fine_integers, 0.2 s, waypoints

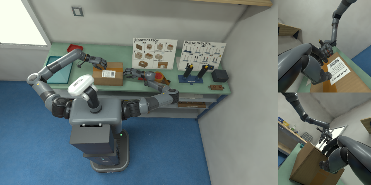R 503 -179 933, 16 76 -64, 11 63 77, 26, tips 17 35 122, 26 76 125, 6 78 126, -15 73 121. L 531 26 1003, -5 -46 -89, 9 88 -46, 31, tips 17 -22 124, 26 -69 125, 6 -70 124, -15 -70 121. Base. Camera -305 -167 2044, 49 -9 -86, -4 -100 8
50269,-17853,93326,2604,27433,12925,2598,1731,3450,12235,2620,7624,12512,560,7772,12551,-1487,7265,12142,53083,2619,100273,-1499,-30245,7441,3067,1678,-2233,12367,2557,-6945,12467,560,-6955,12442,-1466,-7019,12109,0,0,0

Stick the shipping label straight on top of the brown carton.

50227,-18712,94801,2620,27488,12840,4296,1731,1950,12335,2620,7824,12512,560,8072,12451,-1487,7665,12142,52370,7693,100957,-1543,-30190,7427,3621,1691,-2047,12339,2592,-7360,12470,560,-7297,12467,-1537,-7319,12062,3,0,-12
